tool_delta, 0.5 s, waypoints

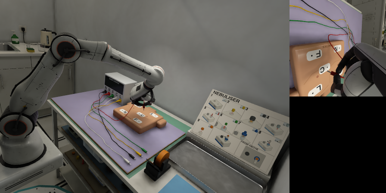R 74 472 962, 41 75 52, -91 31 27, 0, tips 25 52 155, 26 78 157, 9 63 92, -14 60 82, -31 58 75. Base. Camera 1424, 7 39 92, 99 -16 0

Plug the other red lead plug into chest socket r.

R400549538528463550501t501504498i501496498m500500500r500500500l500500500 B500500500
